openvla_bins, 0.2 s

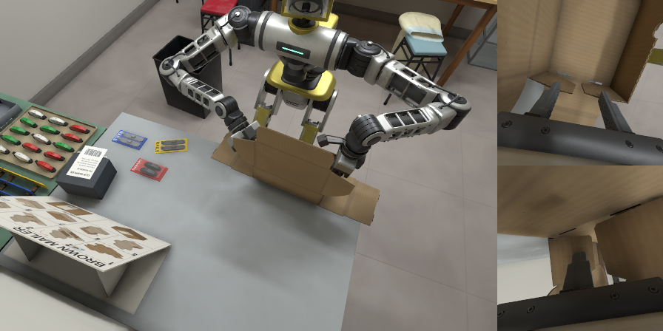R 45 -15 954, 56 83 2, 76 -52 38, 0. L 254 22 887, -15 51 85, 40 -75 53, 62. Base. Camera 1630, 2 -56 -83

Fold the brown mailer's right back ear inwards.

138 142 118 128 130 130 0 128 128 128 128 128 128 147 128 128 128
